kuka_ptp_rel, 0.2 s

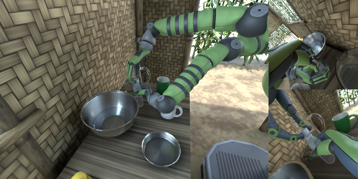R joints -22 98 25 40 61 -89 14, 840 73 82, 90 -10 -42, -11 -99 0, 20, tips 14 25 148, 23 63 143, 6 57 144. L joints -40 85 -64 41 6 71 83, 812 52 175, 0 5 -100, -42 -91 -4, 27, tips 15 -21 147, 23 -63 143, 5 -63 143. Torso joints 513. Camera 616 634 528, 28 -77 -56, -95 -31 -5

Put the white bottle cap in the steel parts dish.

R: GRIP(4.9)
L: PTP_REL {A1 3.12, A2 1.43, A3 -0.14, A4 -7.43, A5 0.43, A6 6.78, A7 3.94}
L: GRIP(12.2)
